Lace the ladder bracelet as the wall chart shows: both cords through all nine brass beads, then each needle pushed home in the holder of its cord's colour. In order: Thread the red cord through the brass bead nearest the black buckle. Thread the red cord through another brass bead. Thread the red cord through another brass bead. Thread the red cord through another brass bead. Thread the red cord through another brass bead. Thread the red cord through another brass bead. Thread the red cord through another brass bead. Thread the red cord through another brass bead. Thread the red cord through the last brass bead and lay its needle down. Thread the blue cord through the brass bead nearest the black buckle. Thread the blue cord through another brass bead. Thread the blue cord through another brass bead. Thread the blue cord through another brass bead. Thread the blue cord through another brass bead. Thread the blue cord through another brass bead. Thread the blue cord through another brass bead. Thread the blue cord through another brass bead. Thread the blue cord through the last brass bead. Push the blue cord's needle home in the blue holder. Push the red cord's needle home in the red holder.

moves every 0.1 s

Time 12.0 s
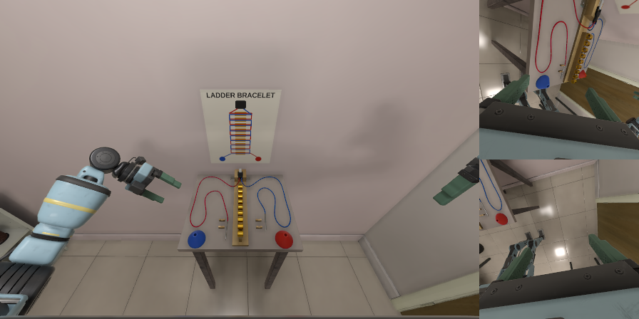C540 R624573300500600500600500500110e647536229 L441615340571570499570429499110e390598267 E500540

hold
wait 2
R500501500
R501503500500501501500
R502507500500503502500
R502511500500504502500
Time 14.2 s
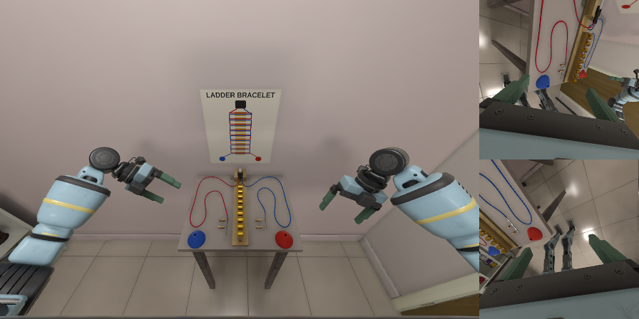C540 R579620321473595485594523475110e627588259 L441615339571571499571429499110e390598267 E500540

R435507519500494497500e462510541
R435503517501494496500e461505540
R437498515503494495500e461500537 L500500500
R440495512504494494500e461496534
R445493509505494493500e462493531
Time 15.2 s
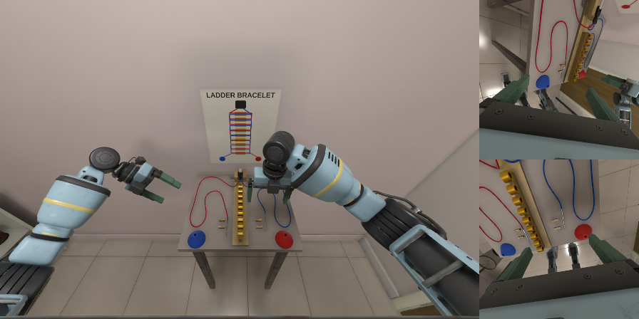C540 R523616331496600496600503497110e588584293 L441615339571570499570429499110e390598267 E500540

R479494501504497496500e483492509
R485495500503498497500e487493506
R492497500502499499500
R497499501
hold
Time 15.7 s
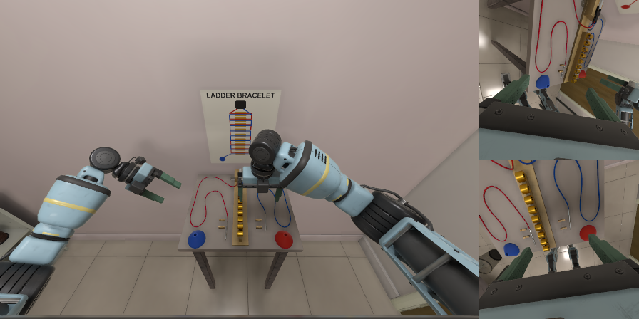C540 R518614331500600500600500499110e582581296 L441615340571570499570429499110e390598267 E500540

R500500500500500500500
hold
R500500500500500500460 L500500500500500500460
R496501500500500500460 L500503500500500500460
R491503499500500500460e496496503 L500506500500500500460
R483507499500500500460e492491507 L500509500500500500460
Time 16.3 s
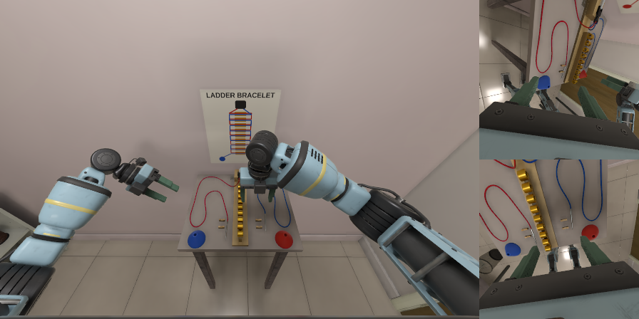C540 R515615331500600500600500499073e581581296 L441617339571570499570429499070e390598266 E500540

R474510499500500499460e486487509 L501510500500499500460
R466515498500500500460e479484510 L501508500500499500463
R462518498501500500471e473489507 L500504500
R464526498e469502502 L499503500
R467534498500501500500
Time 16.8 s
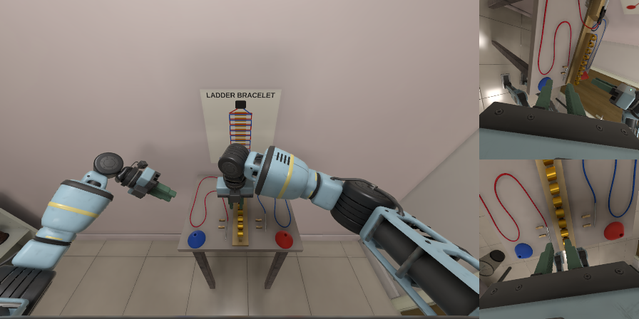C540 R497626330501600500600499499022e569576300 L441620339571570500570429500026e390600265 E500540

R474536499500502500500 L500500500
R482534500
R488528500501501501500
R493519500
R496510500500501500500
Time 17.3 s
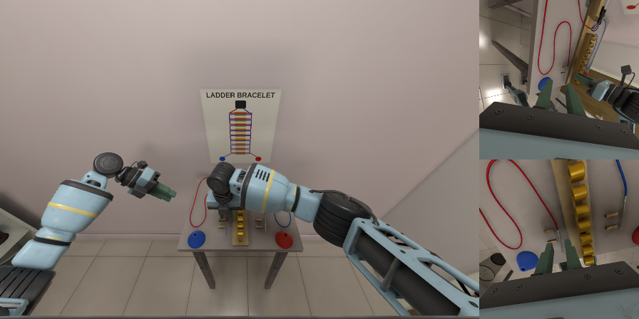C540 R489641330501600501600499497022e559583297 L441620339571570500570429500026e390600265 E500540

hold
hold
R501503497
R500507494
R500512489
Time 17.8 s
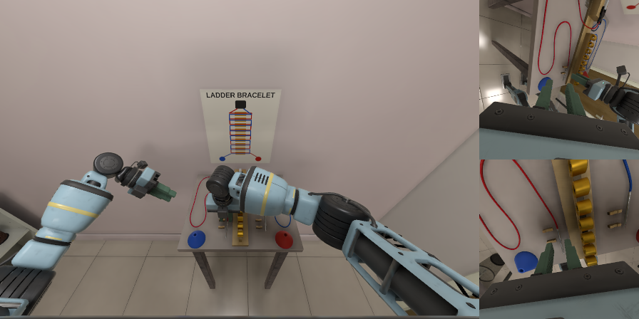C540 R488643328501600500600499496022e558584296 L441620339571570500570429500026e390600265 E500540

R500516485
R500518484500501501500
R500517487
R500515493
R500513497e499502498
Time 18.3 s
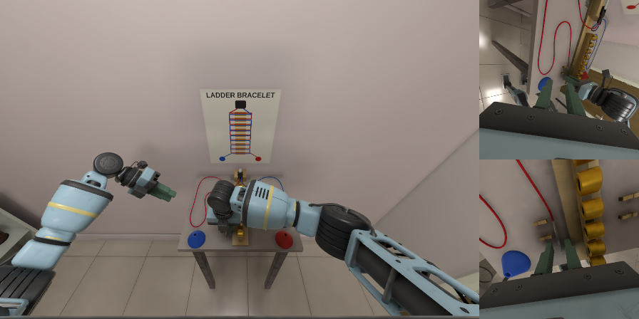C540 R489652321500600500600500495022e560590293 L441620339571570500570429500026e390600265 E500540

R499511499
R499509500
R500508499
R500504500
R500503500
hold
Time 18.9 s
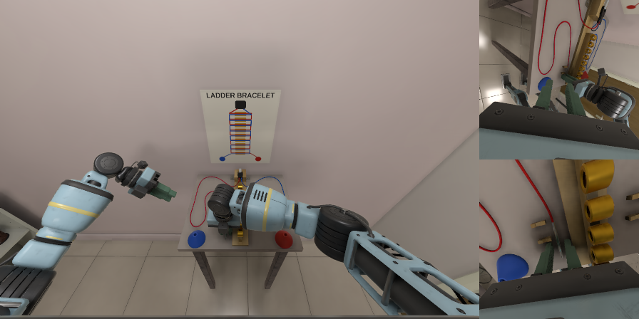C540 R488655322500600500600500496022e559591293 L441620340571570500570429500026e390600266 E500540

hold
R500503500500500500478
hold
hold
R500503500
hold
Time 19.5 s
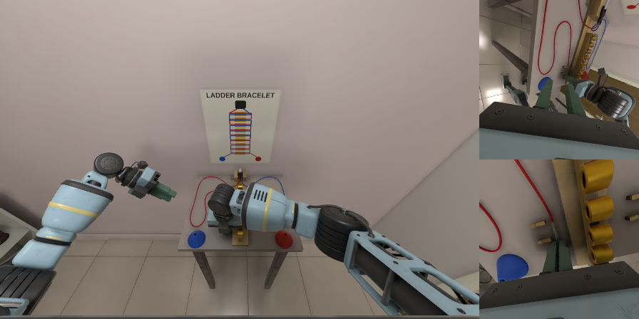C540 R488655322500600500600500496003e560591293 L441620340571570500570429500026e390600266 E500540

hold
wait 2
R500500500 L500500500500500500497
R500497500 L500500500500500500497
R500490501 L501500501
R500483503501498502500 L504500502
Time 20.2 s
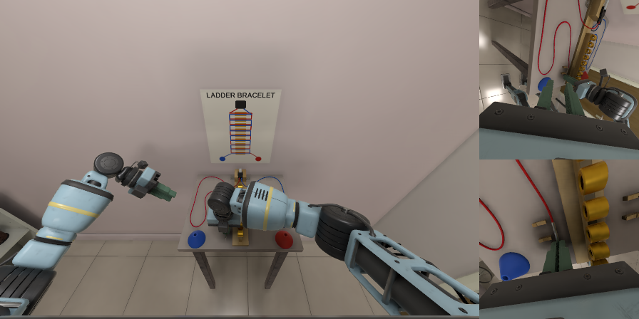C540 R488652322499600500600501496003e560590293 L441620340571570500570429500023e390600265 E500540

R499480507503494505500 L512500505
R499480512504491509500 L520500509
R498481518506485514500 L529500513
R498483523508480519500 L536501516
R497484526509477522500 L541500518
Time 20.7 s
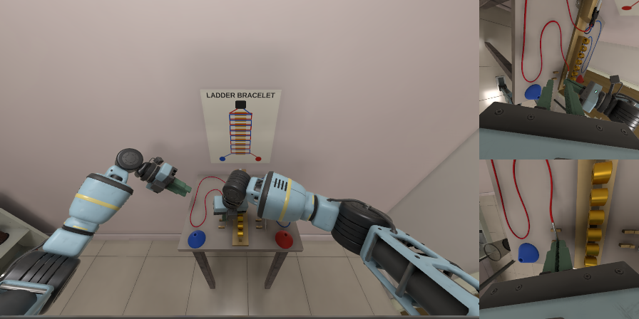C540 R487642331473596508594524524003e571588294 L456620346571570499570429500023e398600272 E500540

R496484526510476522500e527500497 L541500519501500499500
R496484526510476522500e522501497 L539501518
R497483525510477522500e516504495 L537503516
R498485521509480520500e508505495 L533505512
R498487517508483517500 L527508508
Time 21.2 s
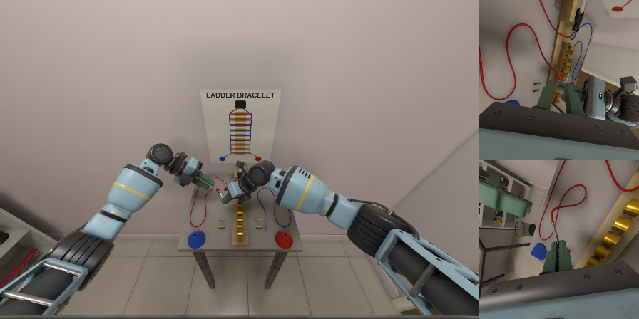C540 R486633343436577504561548563003e580589292 L476621354572570500570428499023e412599282 E500540

R498492511505487511500 L520511504
R498495506503492506500 L514511502
R499497503502497503500 L509508501
L505506499
L502503499
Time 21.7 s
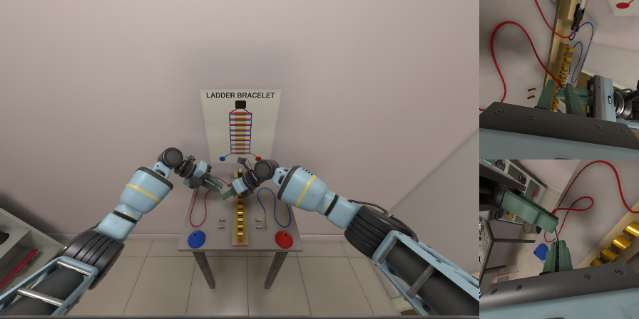C540 R485632346429570501550550570003e579590292 L482626355572570500570428499023e417600283 E500540

hold
hold
hold
L500500500500500500477
hold
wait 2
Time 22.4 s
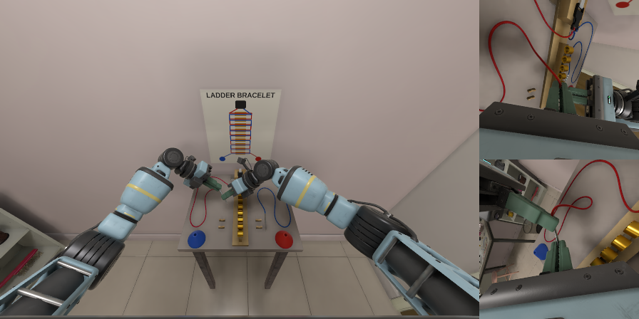C540 R485632346429571501551550570003e579590292 L482626355572570500570428499004e418601283 E500540

hold
hold
hold
hold
R501500500500500500523
